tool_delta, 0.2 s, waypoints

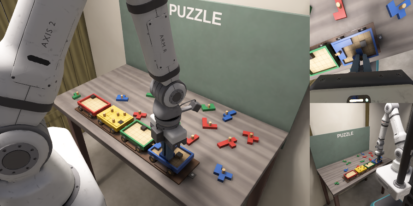R 20 526 475, -1 100 0, 53 0 -85, 8. Base. Camera 589, -2 58 81, 100 3 0

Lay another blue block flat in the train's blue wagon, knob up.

R498501504500500500492 B500500500
